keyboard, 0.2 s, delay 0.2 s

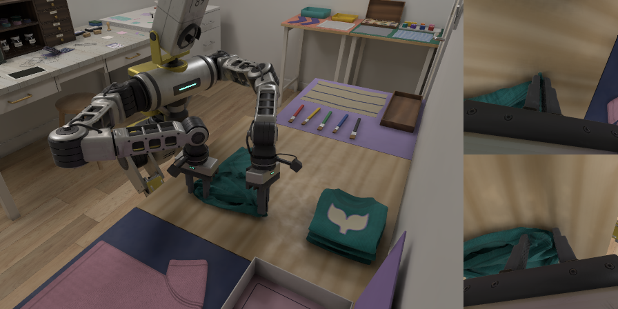R -93 637 755, 0 100 6, -91 -3 41, 39. L 89 630 674, 2 96 -28, -52 -23 -82, 5. Base. Camera 660, 0 56 83, 100 -1 0

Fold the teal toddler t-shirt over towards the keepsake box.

R> f2
